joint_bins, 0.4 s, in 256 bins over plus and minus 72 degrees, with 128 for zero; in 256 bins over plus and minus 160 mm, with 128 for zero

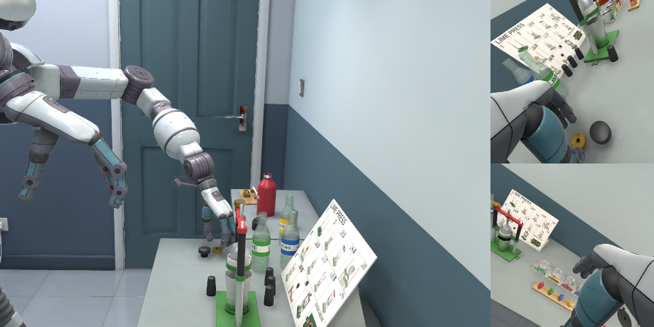R joints -2 65 58 129 79 -97 17, 433 -542 446, 0 0 -100, 100 0 0, 119, tips 21 -14 152, 30 130 154, 6 130 155. L joints 106 53 -121 102 67 -22 19, 681 203 49, 0 0 -100, -71 71 0, 47, tips 21 -24 153, 30 -92 155, 6 -92 155. Torso joints 511. Base. Camera 658 -1318 702, 7 97 -25, 100 -6 4

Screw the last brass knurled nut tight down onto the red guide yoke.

128 128 128 128 128 128 128 255 128 128 128 128 128 128 128 128 128 127 128 128 127 127 128 128 101 128 128 128 128 128 128 128 128 128 128 128 128 128
